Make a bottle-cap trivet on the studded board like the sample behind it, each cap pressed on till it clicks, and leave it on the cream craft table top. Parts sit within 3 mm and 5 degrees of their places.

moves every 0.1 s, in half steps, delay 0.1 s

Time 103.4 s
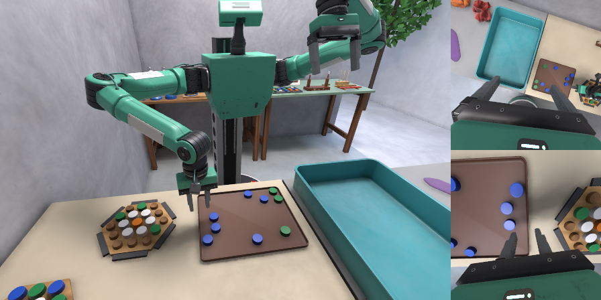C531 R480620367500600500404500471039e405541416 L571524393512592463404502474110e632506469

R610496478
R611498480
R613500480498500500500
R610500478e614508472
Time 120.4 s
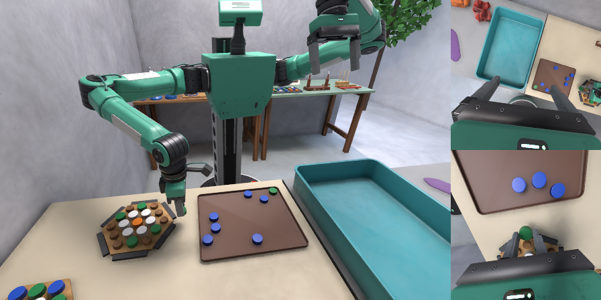C531 R460620363500600500517500402030e394543423 L571524393512592463403502474110e632506469

R390498469500474500500
R390500469500474502500
R390502469500474502500
R396502471498474500500
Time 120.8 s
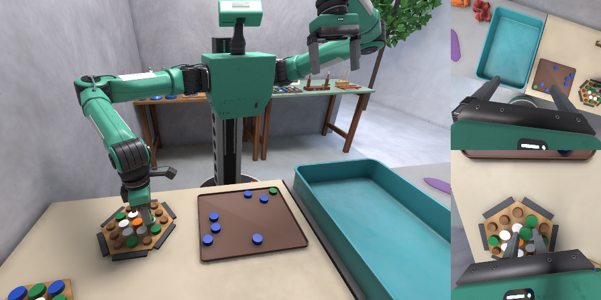C531 R437620357500600500536500407030e385545431 L571524393512592463403502474110e632506469

R407502474498474500500e487502513
R423504480498480502500e494502505
R444506486500490502500e500504500
R465510492e502502500
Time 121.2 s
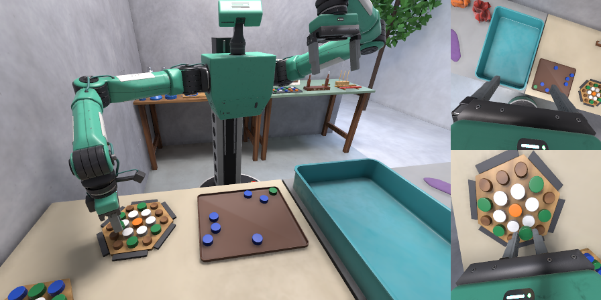C531 R418622352500600500550500414030e381546435 L571524393512592463403502474110e632506469

R483508496
R494504501
hold
hold
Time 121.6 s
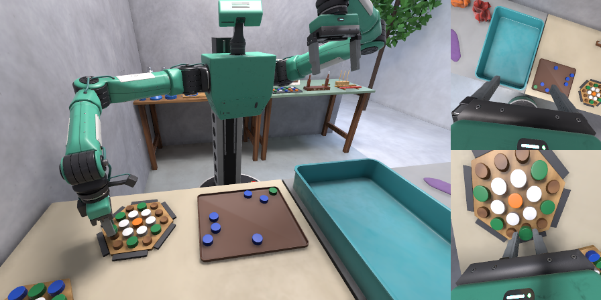C531 R415624351500600500550500414030e381547435 L571524393512592463403502474110e632506469

R502498502
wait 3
R504496504
hold
hold
